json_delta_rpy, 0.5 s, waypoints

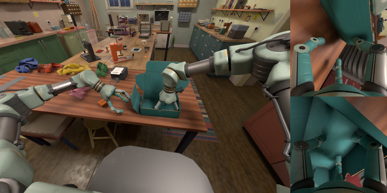R 493 -52 17, 0 0 -100, -100 -7 0, 72, tips 0 -44 147, 38 22 146, -38 22 146. L 467 178 60, -8 -81 -58, 4 -59 81, 80, tips 0 48 147, 41 -24 147, -41 -24 147. Base. Camera 104 13 469, 73 11 -68, 14 -99 0

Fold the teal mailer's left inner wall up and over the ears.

{"right": {"position": {"x": -1.5, "y": 0.7, "z": -17.0}, "rotation": {"roll": -0.1, "pitch": 0.0, "yaw": 0.1}, "grip": 0.54, "thumb": {"thumb_x": 0.0, "thumb_y": 0.5, "thumb_z": 0.4}, "index": {"index_x": -3.0, "index_y": -2.0, "index_z": 1.0}, "middle": {"middle_x": -12.8, "middle_y": 2.0, "middle_z": 2.1}}, "left": {"position": {"x": 19.9, "y": -79.1, "z": 13.1}, "rotation": {"roll": -7.9, "pitch": -6.7, "yaw": 3.6}, "thumb": {"thumb_x": 0.0, "thumb_y": -0.6, "thumb_z": 0.0}, "index": {"index_x": 0.4, "index_y": -0.5, "index_z": 0.7}, "middle": {"middle_x": -0.1, "middle_y": 0.3, "middle_z": 0.1}}}
